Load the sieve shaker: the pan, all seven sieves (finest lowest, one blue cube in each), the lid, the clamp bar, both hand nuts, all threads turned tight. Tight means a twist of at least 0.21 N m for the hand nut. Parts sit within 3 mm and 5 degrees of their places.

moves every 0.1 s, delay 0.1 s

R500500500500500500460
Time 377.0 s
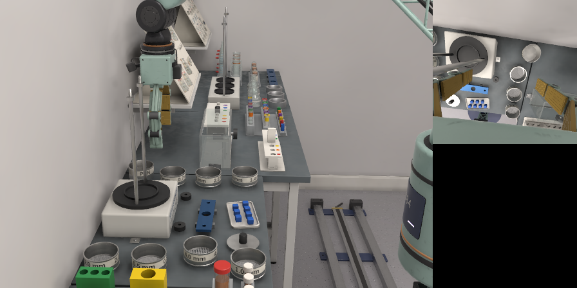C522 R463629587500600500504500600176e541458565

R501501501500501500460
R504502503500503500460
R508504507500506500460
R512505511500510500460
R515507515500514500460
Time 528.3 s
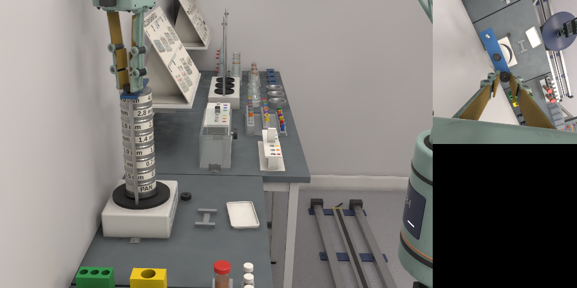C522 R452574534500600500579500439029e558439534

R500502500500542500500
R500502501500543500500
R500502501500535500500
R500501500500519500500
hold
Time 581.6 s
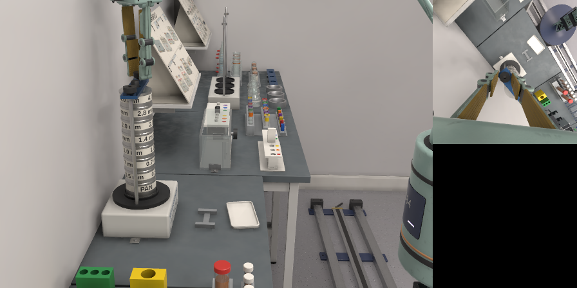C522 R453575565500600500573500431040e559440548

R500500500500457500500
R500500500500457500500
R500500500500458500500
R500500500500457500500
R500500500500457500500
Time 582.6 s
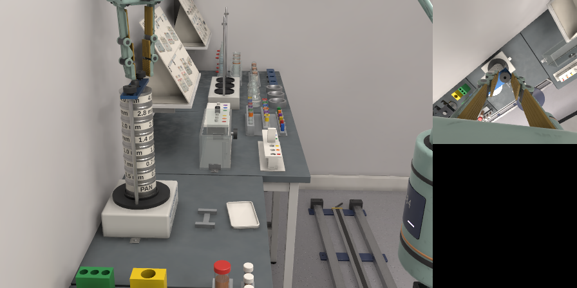C522 R453575565500600500569500572040e559439548

R500500500500457500500
R500500500500458500500
R500500500500457500500
R500500500500457500500
R500500500500457500500
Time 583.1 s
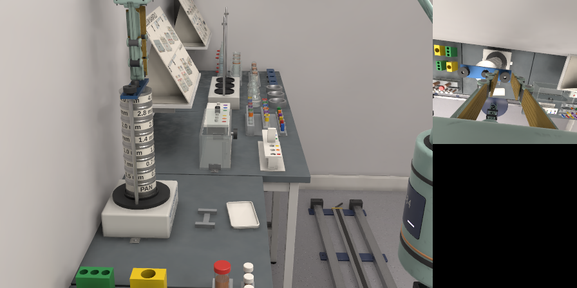C522 R453575565500600500498500600040e559440548

R500500500500458500500
R500500500500458500500
R500500500500458500500
R500500500500457500500
R500500500500457500500
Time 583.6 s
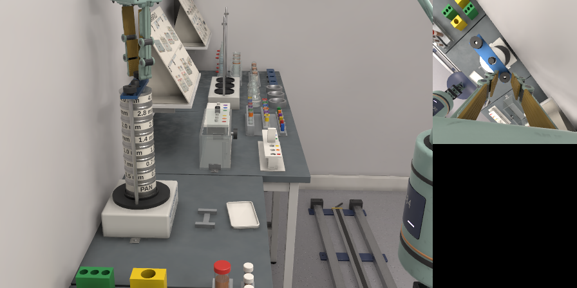C522 R453575565500600500429500570040e559440549

R500500500500457500500
R500500500500458500500
R500500500500457501500
R500500500500457501500
R501500500500458500500
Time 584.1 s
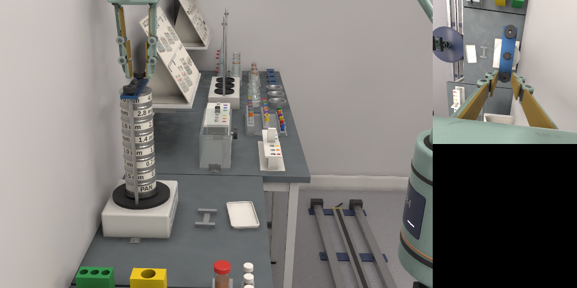C522 R453575565500600500400500499040e559440548

R500500500500458500500
R500500500500457500500
R500500500500457500500
R500500500500457500500
R500500500500458500500
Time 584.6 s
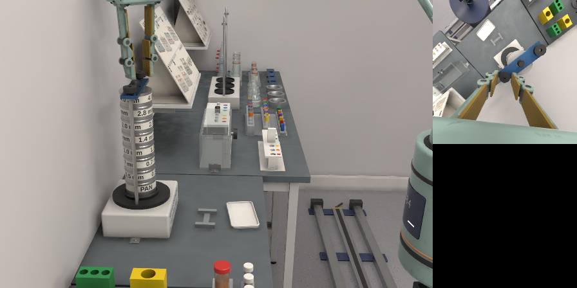C522 R453575565500600500430500429040e559440548

R500499500500464500500
R500500500500480500500
R500500500500494500500
hold
hold
R500500500500500500481
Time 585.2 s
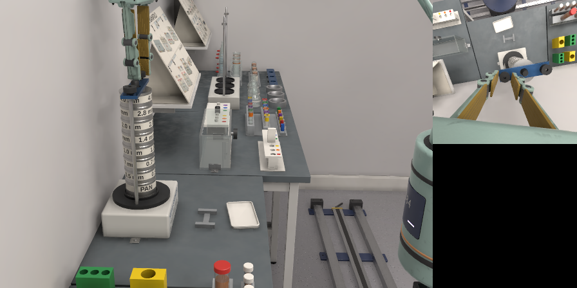C522 R453575565500600500464500407040e559440548

hold
hold
hold
R500500500
hold
R500500500500507500500
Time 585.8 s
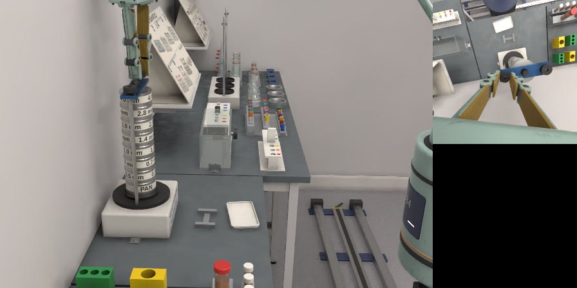C522 R453575565500600500465500406031e559440548

R500500500500523500500
R500500500500536500500
R500500500500542500500
R500500500500543500500
R500500500500543500500
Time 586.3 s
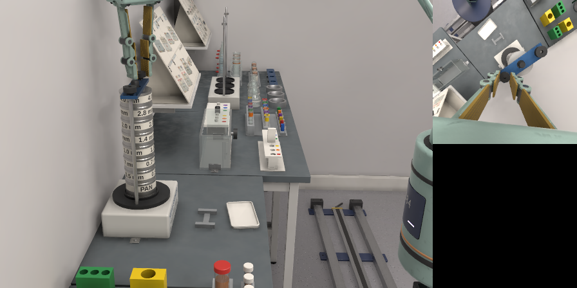C522 R453575565500600500422500437030e559440548

R500500500500543500500
R500500500500543500500
R500500500500542500500
R500500500500542500500
R500500500500543500500
